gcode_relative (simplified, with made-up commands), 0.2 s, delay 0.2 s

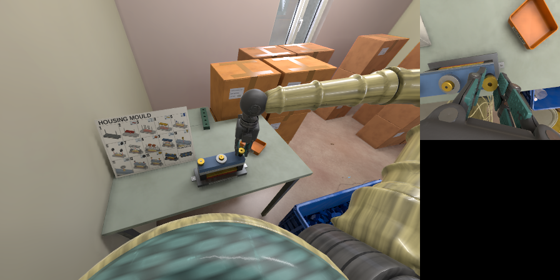R 486 -245 150, 0 0 -100, -38 -92 0, 27. Base. Head -13 46. Camera 129 -19 624, 68 -16 -72, -23 -97 0

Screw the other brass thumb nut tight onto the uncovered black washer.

G91 G1 X0.6 Y-0.1 Z-3.9 A0.0 B0.0 C0.0 S17.2
